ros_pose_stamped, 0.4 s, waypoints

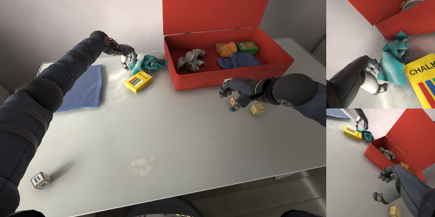R 470 -231 97, 10 4 -99, 95 30 11, 45, tips 15 16 124, 21 77 125, 4 77 125, -13 78 122, -27 79 109. L 774 165 19, 7 -4 -100, -86 51 -8, 42, tips 15 -18 124, 21 -76 125, 4 -75 125, -13 -76 122, -28 -78 109. Base. Head 0 54. Camera 123 0 531, 59 0 -81, 0 -100 0
right_pose: {position: {x: 0.4702, y: -0.2311, z: 0.0969}, orientation: {x: 0.590, y: 0.806, z: 0.046, w: 0.029}}
right_gripper: {position: 0.0453}
right_thumb: {thumb_x: 0.0152, thumb_y: 0.0164, thumb_z: 0.1242}
right_index: {index_x: 0.0209, index_y: 0.0769, index_z: 0.1252}
right_middle: {middle_x: 0.0039, middle_y: 0.0765, middle_z: 0.1251}
right_ring: {ring_x: -0.0127, ring_y: 0.0776, ring_z: 0.1217}
right_little: {little_x: -0.0271, little_y: 0.0794, little_z: 0.1092}
left_pose: {position: {x: 0.7741, y: 0.1653, z: 0.0193}, orientation: {x: -0.494, y: 0.869, z: -0.036, w: 0.022}}
left_gripper: {position: 0.0420}
left_thumb: {thumb_x: 0.0149, thumb_y: -0.0183, thumb_z: 0.1244}
left_index: {index_x: 0.0208, index_y: -0.0756, index_z: 0.1253}
left_middle: {middle_x: 0.0041, middle_y: -0.0751, middle_z: 0.1254}
left_ring: {ring_x: -0.0127, ring_y: -0.0761, ring_z: 0.1215}
left_little: {little_x: -0.0279, little_y: -0.0781, little_z: 0.1088}
base: {forward: 0.0000, left: 0.0000, turn_left: 0.000}
head: {pan: -0.001, tilt: 0.941}

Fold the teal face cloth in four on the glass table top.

right_pose: {position: {x: 0.4702, y: -0.2310, z: 0.0969}, orientation: {x: 0.590, y: 0.806, z: 0.045, w: 0.029}}
right_thumb: {thumb_x: 0.0153, thumb_y: 0.0164, thumb_z: 0.1242}
right_index: {index_x: 0.0209, index_y: 0.0770, index_z: 0.1250}
right_middle: {middle_x: 0.0038, middle_y: 0.0771, middle_z: 0.1256}
right_ring: {ring_x: -0.0127, ring_y: 0.0774, ring_z: 0.1217}
right_little: {little_x: -0.0272, little_y: 0.0801, little_z: 0.1096}
left_pose: {position: {x: 0.7744, y: 0.1650, z: 0.0145}, orientation: {x: -0.494, y: 0.869, z: -0.036, w: 0.022}}
left_gripper: {position: 0.0410}
left_thumb: {thumb_x: 0.0148, thumb_y: -0.0198, thumb_z: 0.1244}
left_index: {index_x: 0.0208, index_y: -0.0755, index_z: 0.1253}
left_middle: {middle_x: 0.0041, middle_y: -0.0750, middle_z: 0.1255}
left_ring: {ring_x: -0.0127, ring_y: -0.0730, ring_z: 0.1215}
left_little: {little_x: -0.0279, little_y: -0.0750, little_z: 0.1088}
base: {forward: 0.0002, left: 0.0000, turn_left: 0.000}
head: {pan: -0.004, tilt: 0.940}
